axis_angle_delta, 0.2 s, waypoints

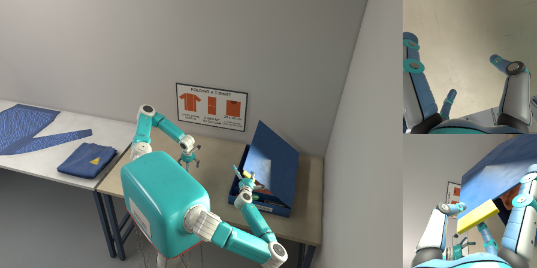R 488 -67 274, 79 61 -9, -36 34 -87, 24, tips 0 -18 123, 100 0 105, 0 20 123, -100 0 105. L 362 324 140, 13 15 -98, 75 -66 0, 88, tips 0 53 123, 96 0 108, 0 -48 123, -96 0 108. Base. Camera -486 -946 1456, 49 65 -58, 80 -60 -1

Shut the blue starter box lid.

right position: -0.9 1.1 -2.0; rotation: -0.87 -0.48 0.12 4.0; gripper: 0.7; thumb: 0.0 -0.1 0.0; index: 0.0 0.0 0.0; middle: 0.0 -0.8 -0.3; ring: 0.0 0.0 0.0
left position: 0.0 0.0 0.0; gripper: 8.8; thumb: 0.0 0.0 0.0; index: 0.1 0.0 -0.1; middle: 0.0 0.0 0.0; ring: 0.0 0.0 0.0
base: 0.0 0.0 0.0
